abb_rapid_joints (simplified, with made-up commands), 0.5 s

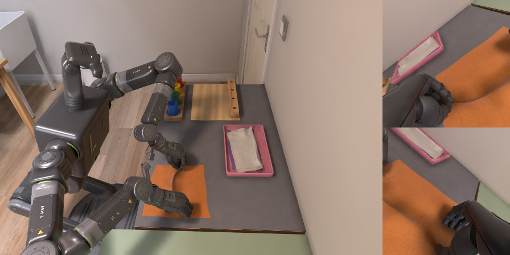R joints 104 68 -93 130 59 -62 57, 478 -216 15, 1 6 -100, 97 23 2, 40, tips 15 19 124, 21 75 125, 4 75 125, -13 76 122, -28 77 109. L joints 126 8 -111 119 67 -83 126, 446 -20 15, 2 -3 -100, -98 -20 -1, 0, tips 17 -48 121, 24 -57 125, 4 -53 123, -13 -51 122, -27 -53 109. Torso joints 136. Base. Camera 633 -726 891, -12 73 -67, 99 14 -4
T_ROB_R: MoveAbsJ [103.9,68.5,-92.9,130.0,58.9,-61.7,57.3], v10, fine, tool0;
T_ROB_R: g_MoveTo 40.2;
T_ROB_R: Set_thumb [15.2,19.4,123.8];
T_ROB_R: Set_index [21.1,74.6,125.4];
T_ROB_R: Set_middle [3.8,74.6,124.9];
T_ROB_R: Set_ring [-12.8,75.6,122.1];
T_ROB_R: Set_little [-27.7,77.5,109.5];
T_ROB_L: MoveAbsJ [125.5,8.2,-111.2,118.9,67.2,-83.0,126.1], v10, fine, tool0;
T_ROB_L: g_MoveTo 0.0;
T_ROB_L: Set_thumb [16.8,-48.2,121.1];
T_ROB_L: Set_index [23.8,-57.2,125.5];
T_ROB_L: Set_middle [3.6,-52.6,123.5];
T_ROB_L: Set_ring [-12.7,-50.9,122.0];
T_ROB_L: Set_little [-27.2,-53.3,109.0];
Set_torso [136.3];
Set_base [0.0,0.0,0.0];

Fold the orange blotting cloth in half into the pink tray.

T_ROB_R: MoveAbsJ [103.6,68.1,-93.0,129.5,58.5,-61.5,57.4], v10, fine, tool0;
T_ROB_R: g_MoveTo 0.3;
T_ROB_R: Set_thumb [18.1,50.6,115.1];
T_ROB_R: Set_index [20.1,57.2,121.2];
T_ROB_R: Set_middle [3.7,64.8,122.9];
T_ROB_R: Set_ring [-12.7,67.7,122.1];
T_ROB_R: Set_little [-27.8,69.5,109.5];
T_ROB_L: MoveAbsJ [125.5,8.2,-111.4,118.8,67.1,-83.0,126.0], v10, fine, tool0;
T_ROB_L: Set_thumb [18.6,-69.8,109.2];
T_ROB_L: Set_index [19.5,-40.8,118.1];
T_ROB_L: Set_middle [4.5,-47.3,121.4];
T_ROB_L: Set_ring [-12.7,-51.0,122.0];
T_ROB_L: Set_little [-27.2,-52.3,109.0];
Set_base [0.1,0.0,0.0];
